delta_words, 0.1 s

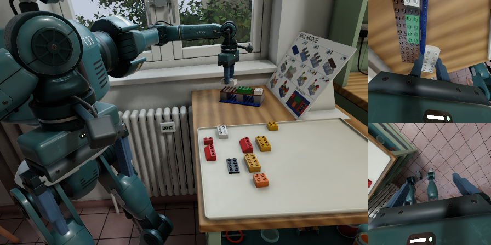R -148 239 253, 0 100 0, -53 0 -85, 110. L 169 342 1010, 0 100 -1, -59 -1 -81, 30. Base. Camera 1315, -4 47 88, 100 9 0

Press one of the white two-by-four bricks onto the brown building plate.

R right 0 L right 2 down 5 away 39 ccw 6 close 29 B500500500
